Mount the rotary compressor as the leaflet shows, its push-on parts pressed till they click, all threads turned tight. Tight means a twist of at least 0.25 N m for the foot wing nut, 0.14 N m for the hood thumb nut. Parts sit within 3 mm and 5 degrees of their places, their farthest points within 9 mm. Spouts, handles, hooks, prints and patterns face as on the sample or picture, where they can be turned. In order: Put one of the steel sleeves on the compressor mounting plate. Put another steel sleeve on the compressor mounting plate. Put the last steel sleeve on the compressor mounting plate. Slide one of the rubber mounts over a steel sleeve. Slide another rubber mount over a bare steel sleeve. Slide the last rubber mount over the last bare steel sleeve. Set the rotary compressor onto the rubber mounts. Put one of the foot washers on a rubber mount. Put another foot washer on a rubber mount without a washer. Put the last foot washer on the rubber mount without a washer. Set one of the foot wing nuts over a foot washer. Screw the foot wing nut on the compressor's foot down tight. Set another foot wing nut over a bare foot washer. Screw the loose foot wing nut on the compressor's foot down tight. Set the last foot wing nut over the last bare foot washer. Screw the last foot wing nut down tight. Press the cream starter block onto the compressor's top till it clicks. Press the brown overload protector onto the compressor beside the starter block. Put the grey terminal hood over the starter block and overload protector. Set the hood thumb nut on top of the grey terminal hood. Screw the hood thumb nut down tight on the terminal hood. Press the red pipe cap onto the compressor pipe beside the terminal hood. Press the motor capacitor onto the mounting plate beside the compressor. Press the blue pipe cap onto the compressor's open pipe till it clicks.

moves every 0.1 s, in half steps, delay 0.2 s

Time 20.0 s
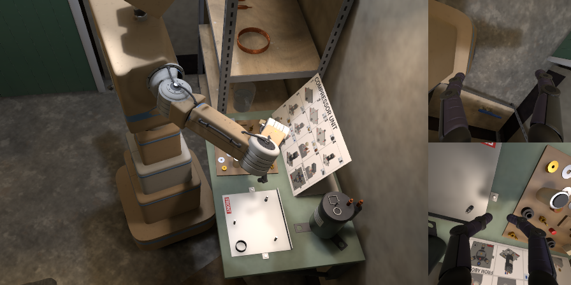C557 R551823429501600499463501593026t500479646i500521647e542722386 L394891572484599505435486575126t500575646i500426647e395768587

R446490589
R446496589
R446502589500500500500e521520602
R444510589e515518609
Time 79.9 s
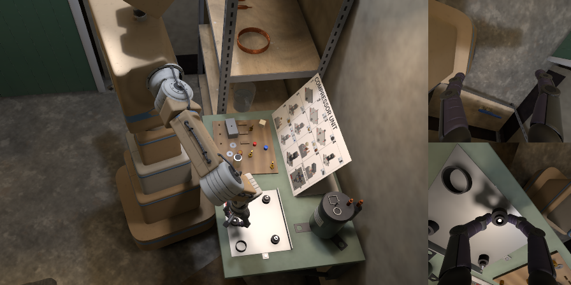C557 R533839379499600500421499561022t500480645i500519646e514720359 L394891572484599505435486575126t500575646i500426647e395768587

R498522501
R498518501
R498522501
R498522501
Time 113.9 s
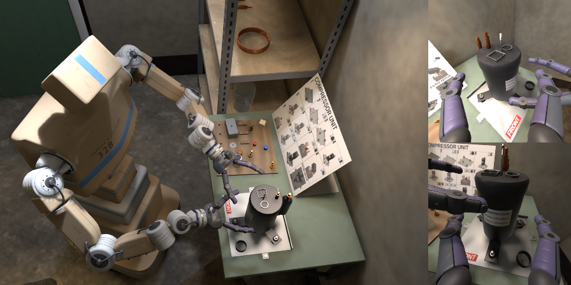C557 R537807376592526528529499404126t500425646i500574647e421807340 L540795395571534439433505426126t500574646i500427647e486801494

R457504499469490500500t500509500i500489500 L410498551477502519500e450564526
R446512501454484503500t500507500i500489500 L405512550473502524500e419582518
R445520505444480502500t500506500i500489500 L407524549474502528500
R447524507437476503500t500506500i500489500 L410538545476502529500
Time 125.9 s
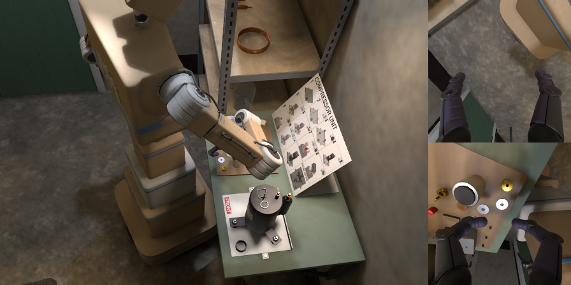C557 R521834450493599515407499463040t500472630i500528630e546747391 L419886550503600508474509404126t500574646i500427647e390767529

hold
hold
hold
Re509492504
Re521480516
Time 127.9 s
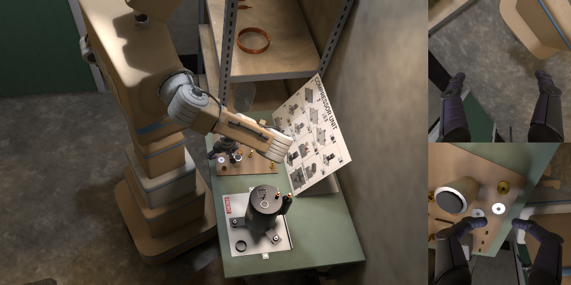C557 R520836450493598516407500463040t500472630i500528630e554737400 L418886550503600508474509404126t500574646i500427647e389767529

R500528500
R498524500
R499518498
R499508498
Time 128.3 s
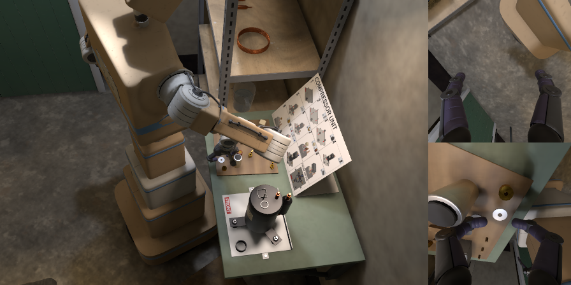C557 R521842450493598516407500463040t500472630i500528630e552740402 L419886550503600508474509404126t500574646i500427647e389767529

hold
hold
Rt500505500i500496500
hold
Rt500504500i500496500
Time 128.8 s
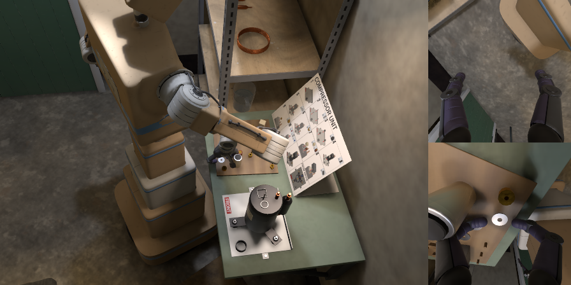C557 R521844450493598516407500463039t500472630i500528630e552741402 L418886550503600508474509404126t500574646i500427647e389767529

Rt500503500i500496500
Ri500496500
Rt500502500i500496500
R498498500t500503500i500496500
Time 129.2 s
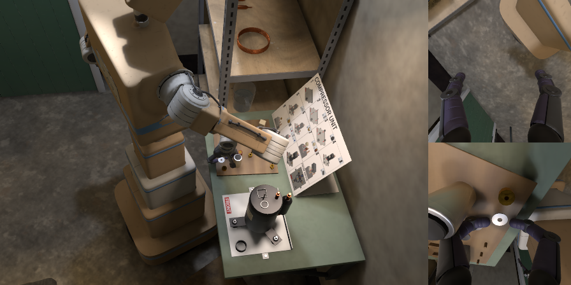C557 R521844450493598516407500463029t500477630i500523630e552741402 L419886550503600508474509404126t500574646i500427647e389767529

Rt500503500i500496500
Rt500503500i500496500
Rt500499500i500500501
Rt500501499i500497499
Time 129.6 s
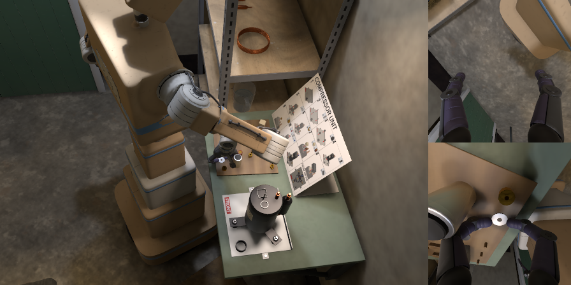C557 R521844450493598516407500463022t500480630i500518631e552741402 L418886550503600508474509404126t500574646i500427647e389767529

Rt500502498i500495497
R498496500t500503499i500494498
R498488500
R500480500i500495498
R500476500t500504498
R499464498499504498500
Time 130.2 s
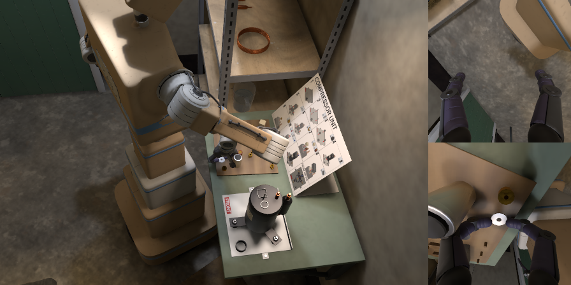C557 R521843450493598516407500463022t500479630i500518631e553740401 L419886550503600508474509404126t500574646i500427647e389767529

R500446494499510498500
R501428482499520498500
R502418461497534495500
R506428437497548495500e509458455
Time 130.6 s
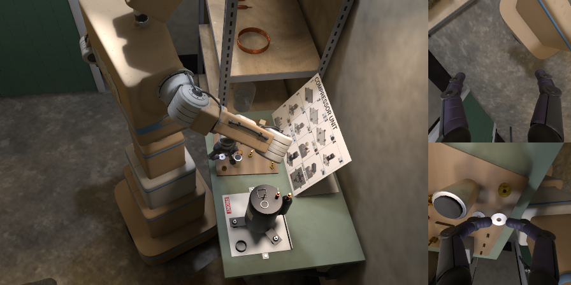C557 R521834449496599516405501468022t500480630i500518631e555735399 L418886550503600508474509404126t500574646i500427647e389767529

R507454415497556497500
R505484400498556501500
R503504393500554502500
R502514395500552502500
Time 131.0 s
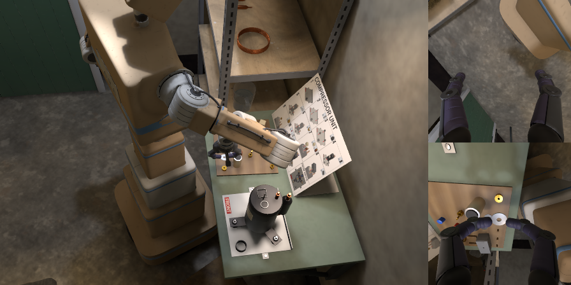C557 R523822432504599514400502508022t500480630i500518631e554728382 L418886550503600508474509404126t500574646i500427647e390767529

R502518395500552500500
R502518397502550499500
R500514397502548499500
R505510398503546497500
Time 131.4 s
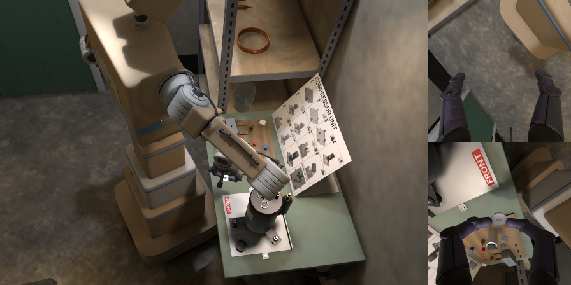C557 R523826410508599512410502544022t500480630i500518631e539722358 L418885550503600509474509404126t500574646i500427647e390767529

R512508406505544497500
R520506412505540497500
R528504431502532499500
R530504448502524500500
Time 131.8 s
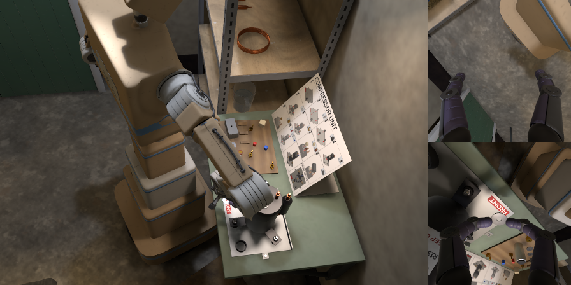C557 R525828391512599511427501568022t500480630i500518631e528713347 L418885550503600509474509404126t500574646i500427647e390767529

R529504460502518500500
R518502478500510500500
R509500490
hold
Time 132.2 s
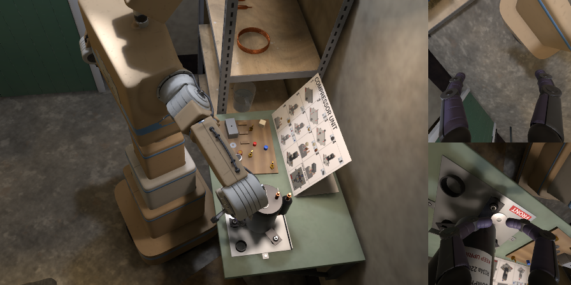C557 R532829380514598511439500579022t500480630i500518631e526710345 L418885550503600509474509404126t500574646i500427647e390767529

hold
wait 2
R499496504
R499496506
hold
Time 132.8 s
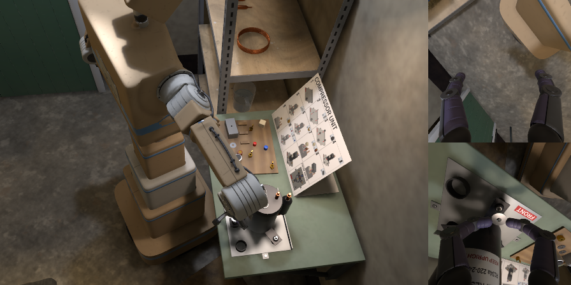C557 R532830379514598510440500580022t500480630i500518631e526710345 L418885550503600509474509404126t500574646i500427647e390767529

hold
hold
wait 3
R500512502
R502526500
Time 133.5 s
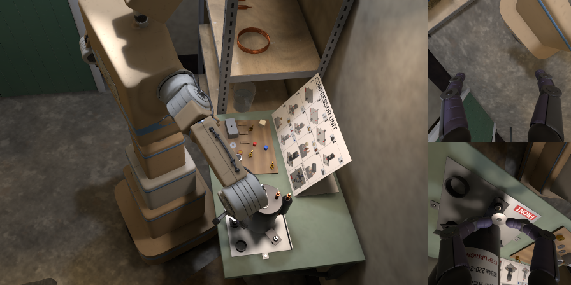C557 R532829380514598510440500580022t500480630i500518631e526710345 L418885550503600509474509404126t500574646i500427647e390767529

R502524500
R500516500
R500510502
R498508501
